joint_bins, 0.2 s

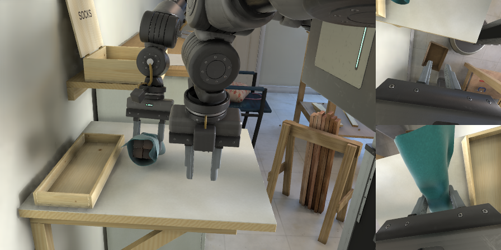R joints 99 11 -116 90 -52 7 -92, 557 -44 106, 7 22 -97, 99 -12 4, 46. L joints 108 38 -109 122 -67 10 76, 451 207 182, -2 -17 -99, -99 13 0, 31. Torso joints 761. Base. Camera 520 701 481, -8 -92 -39, -100 7 4

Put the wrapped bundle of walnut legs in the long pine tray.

126 125 122 92 133 143 101 103 128 128 128 128 128 128 128 72 128 128 128 128
